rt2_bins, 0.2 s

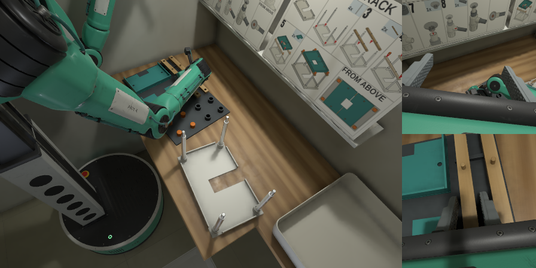R 553 139 830, -7 71 -70, 99 10 1, 35. L 556 155 1233, 75 -45 -48, -54 -84 -6, 110. Base. Camera 137 -609 1610, 34 44 -83, 84 -54 6

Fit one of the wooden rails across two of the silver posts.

0 128 128 128 127 127 128 255 128 128 128 128 128 128 0 128 128 128
